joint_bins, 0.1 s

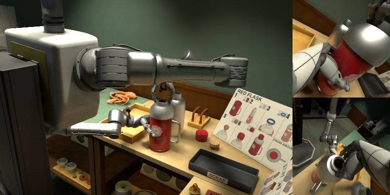R joints 73 51 -80 88 -57 60 107, 551 -76 264, 1 0 -100, -35 94 0, 47, tips 13 18 134, 26 82 136, 5 79 135, -11 44 62. L joints 6 13 -47 95 -19 -17 111, 548 -74 102, 20 -92 -34, -98 -21 -1, 104, tips 9 12 132, 25 -110 134, 7 -110 135, -11 -109 132. Torso joints 845. Base. Camera -388 -760 752, 71 59 -38, 65 -76 3

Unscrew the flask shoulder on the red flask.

132 118 127 115 130 154 95 79 128 128 128 128 128 128 128 128 128 128 128 128 128 128 128 128 128 128 128 223 128 128 128 128 128 128 128 128 128 127 127 128 128 128 128 128
